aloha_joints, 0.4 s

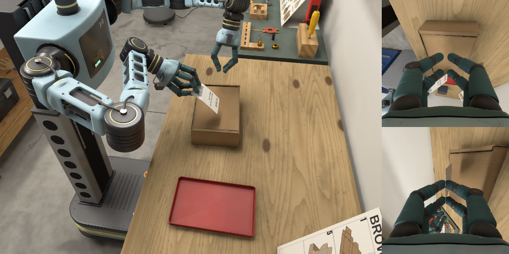R joints 84 29 -91 138 -154 106 98, 441 -41 1041, 85 2 -53, -53 -1 -85, 0, tips 19 -5 130, 19 6 130, -19 6 129, -19 -5 130. L joints 78 37 -65 84 -81 95 51, 511 113 1019, -12 -38 -92, 99 3 -14, 6, tips 18 11 131, 19 -11 131, -19 -11 131, -19 11 131. Torso joints 693. Base. Camera 575 -799 1675, -14 67 -73, 98 18 -2
[1.362, 0.639, -1.139, 1.470, -1.414, 1.657, 0.890, 0.05, 0.018, 0.011, 0.131, 0.019, -0.011, 0.131, -0.019, -0.011, 0.131, -0.019, 0.011, 0.131, 1.462, 0.503, -1.580, 2.405, -2.681, 1.843, 1.711, 0.00, 0.019, -0.005, 0.130, 0.019, 0.006, 0.130, -0.019, 0.006, 0.129, -0.019, -0.005, 0.130, 0.693, 0.000, 0.000, 0.000]

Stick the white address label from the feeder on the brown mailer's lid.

[1.428, 0.435, -1.202, 1.315, -1.540, 1.595, 0.937, 0.05, 0.018, 0.011, 0.131, 0.019, -0.011, 0.131, -0.019, -0.011, 0.131, -0.019, 0.011, 0.131, 1.544, 0.460, -1.730, 2.230, -2.692, 1.621, 1.751, 0.00, 0.019, 0.007, 0.124, 0.019, -0.009, 0.121, -0.019, -0.009, 0.121, -0.019, 0.011, 0.121, 0.690, 0.000, 0.000, 0.000]
